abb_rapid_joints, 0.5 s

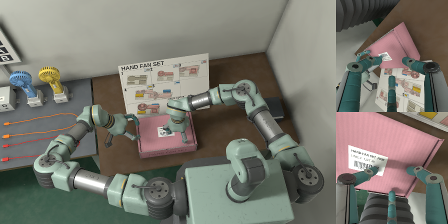R joints 83 -9 -117 77 -113 80 -14, 431 101 896, -1 -7 -100, -18 -98 7, 73, tips 0 -44 146, 39 23 147, -39 23 146. L joints 76 72 -98 103 -81 62 88, 420 305 981, 4 -58 -82, 2 82 -58, 53, tips 0 34 146, 30 -17 147, -30 -17 146. Torso joints 488. Base. Camera -180 218 2299, 46 -5 -89, -10 -99 0
T_ROB_R: MoveAbsJ [83.3,-9.1,-116.8,77.3,-113.4,79.6,-14.1], vmax, fine, tool0;
T_ROB_R: g_MoveTo 73.4;
T_ROB_R: Set_thumb [0.0,-44.3,146.1];
T_ROB_R: Set_index [38.7,22.7,146.9];
T_ROB_R: Set_middle [-38.9,22.7,146.3];
T_ROB_L: MoveAbsJ [75.7,72.3,-97.8,103.5,-81.3,62.0,88.5], vmax, fine, tool0;
T_ROB_L: g_MoveTo 52.5;
T_ROB_L: Set_thumb [0.0,34.2,146.4];
T_ROB_L: Set_index [29.5,-17.0,146.6];
T_ROB_L: Set_middle [-29.8,-17.3,146.4];
Set_torso [487.8];
Set_base [0.0,0.0,0.0];

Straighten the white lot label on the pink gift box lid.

T_ROB_R: MoveAbsJ [84.8,-12.7,-115.9,74.4,-111.4,82.8,-14.1], vmax, fine, tool0;
T_ROB_R: g_MoveTo 74.2;
T_ROB_R: Set_thumb [0.0,-44.3,146.9];
T_ROB_R: Set_index [38.9,22.9,147.0];
T_ROB_R: Set_middle [-39.0,22.9,146.7];
T_ROB_L: MoveAbsJ [75.7,72.5,-97.8,103.8,-81.3,61.9,88.5], vmax, fine, tool0;
T_ROB_L: g_MoveTo 53.0;
T_ROB_L: Set_thumb [0.0,34.4,146.5];
T_ROB_L: Set_index [29.1,-17.3,146.5];
T_ROB_L: Set_middle [-30.2,-17.5,146.6];
Set_base [0.0,0.1,0.0];
